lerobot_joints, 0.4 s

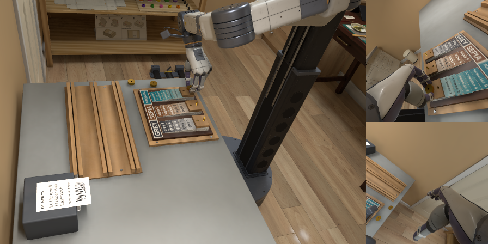R joints 93 41 -79 120 -118 92 -105, 520 -114 358, 0 0 -100, 100 0 0, 96, tips 15 -12 123, 21 106 124, 4 106 125, -13 107 122, -28 104 102. L joints 75 10 -115 97 81 -101 -163, 379 81 50, 0 0 -100, 23 -97 0, 18, tips 15 -28 124, 24 -62 125, 6 -60 125, -10 -43 56, -22 -41 51. Torso joints 804. Camera 799 936 731, -33 -67 -67, -94 29 17
{"right_j1.pos": 92.5, "right_j2.pos": 41.4, "right_j3.pos": -78.8, "right_j4.pos": 119.8, "right_j5.pos": -118.2, "right_j6.pos": 91.8, "right_j7.pos": -104.6, "right_grip.pos": 100, "right_thumb_x.pos": 14.9, "right_thumb_y.pos": -12.0, "right_thumb_z.pos": 123.1, "right_index_x.pos": 21.1, "right_index_y.pos": 105.6, "right_index_z.pos": 124.2, "right_middle_x.pos": 3.9, "right_middle_y.pos": 106.3, "right_middle_z.pos": 125.3, "right_ring_x.pos": -12.5, "right_ring_y.pos": 106.7, "right_ring_z.pos": 121.6, "right_little_x.pos": -28.1, "right_little_y.pos": 104.4, "right_little_z.pos": 102.2, "left_j1.pos": 74.9, "left_j2.pos": 9.8, "left_j3.pos": -114.9, "left_j4.pos": 97.3, "left_j5.pos": 81.1, "left_j6.pos": -101.1, "left_j7.pos": -163.0, "left_grip.pos": 19, "left_thumb_x.pos": 15.3, "left_thumb_y.pos": -27.5, "left_thumb_z.pos": 124.2, "left_index_x.pos": 23.6, "left_index_y.pos": -61.5, "left_index_z.pos": 125.3, "left_middle_x.pos": 5.7, "left_middle_y.pos": -59.8, "left_middle_z.pos": 125.5, "left_ring_x.pos": -9.9, "left_ring_y.pos": -42.8, "left_ring_z.pos": 56.2, "left_little_x.pos": -22.0, "left_little_y.pos": -41.5, "left_little_z.pos": 50.8, "t1.pos": 804.2}

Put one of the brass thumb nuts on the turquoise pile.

{"right_j1.pos": 92.5, "right_j2.pos": 41.3, "right_j3.pos": -78.8, "right_j4.pos": 119.7, "right_j5.pos": -118.2, "right_j6.pos": 91.8, "right_j7.pos": -104.6, "right_grip.pos": 100, "right_thumb_x.pos": 14.9, "right_thumb_y.pos": -12.0, "right_thumb_z.pos": 123.1, "right_index_x.pos": 21.1, "right_index_y.pos": 105.6, "right_index_z.pos": 124.3, "right_middle_x.pos": 3.9, "right_middle_y.pos": 106.3, "right_middle_z.pos": 125.3, "right_ring_x.pos": -12.6, "right_ring_y.pos": 106.7, "right_ring_z.pos": 121.6, "right_little_x.pos": -28.1, "right_little_y.pos": 104.3, "right_little_z.pos": 102.2, "left_j1.pos": 71.8, "left_j2.pos": 12.1, "left_j3.pos": -109.2, "left_j4.pos": 91.5, "left_j5.pos": 88.6, "left_j6.pos": -100.7, "left_j7.pos": -150.5, "left_grip.pos": 31, "left_thumb_x.pos": 15.2, "left_thumb_y.pos": -21.0, "left_thumb_z.pos": 124.2, "left_index_x.pos": 23.2, "left_index_y.pos": -68.1, "left_index_z.pos": 125.5, "left_middle_x.pos": 5.7, "left_middle_y.pos": -66.5, "left_middle_z.pos": 125.6, "left_ring_x.pos": -10.1, "left_ring_y.pos": -42.6, "left_ring_z.pos": 56.1, "left_little_x.pos": -21.6, "left_little_y.pos": -41.5, "left_little_z.pos": 50.7, "t1.pos": 804.1}
